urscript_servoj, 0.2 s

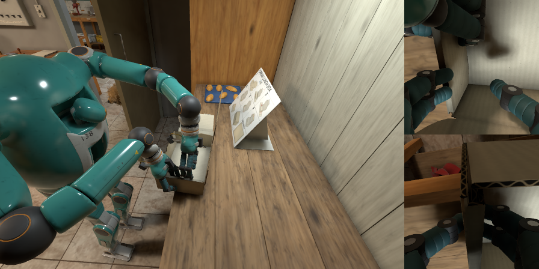R joints 65 47 -61 110 54 -86 -15, 479 -118 36, 36 3 -93, 3 100 4, 6, tips 0 -12 145, 12 12 146, -12 11 145. L joints 87 17 -62 59 83 -80 -42, 535 -85 88, 4 -27 -96, 17 95 -26, 41, tips 0 30 145, 12 -28 146, -12 -30 146. Torso joints 487. Base. Camera 614 -509 599, -8 78 -62, 99 11 2
servoj([1.1423, 0.8131, -1.0656, 1.9243, 0.9371, -1.4965, -0.2551]) # right
rq_move(243) # right
set_thumb([0.000, -0.012, 0.145]) # right
set_index([0.012, 0.012, 0.146]) # right
set_middle([-0.012, 0.011, 0.145]) # right
servoj([1.5230, 0.2960, -1.0908, 1.0353, 1.4488, -1.3904, -0.7358]) # left
rq_move(172) # left
set_thumb([0.000, 0.030, 0.145]) # left
set_index([0.012, -0.028, 0.146]) # left
set_middle([-0.012, -0.030, 0.146]) # left
set_torso([0.487])
set_base([0.000, 0.000, 0.0000])

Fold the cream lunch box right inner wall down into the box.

servoj([1.1488, 0.8166, -1.0603, 1.9290, 0.9405, -1.4998, -0.2540]) # right
rq_move(255) # right
set_thumb([0.000, -0.006, 0.142]) # right
set_index([0.012, 0.010, 0.145]) # right
set_middle([-0.012, 0.004, 0.142]) # right
servoj([1.5250, 0.2731, -1.1150, 1.0020, 1.4341, -1.4013, -0.7351]) # left
rq_move(176) # left
set_thumb([0.000, 0.029, 0.145]) # left
set_index([0.012, -0.029, 0.147]) # left
set_middle([-0.012, -0.023, 0.149]) # left
set_torso([0.485])
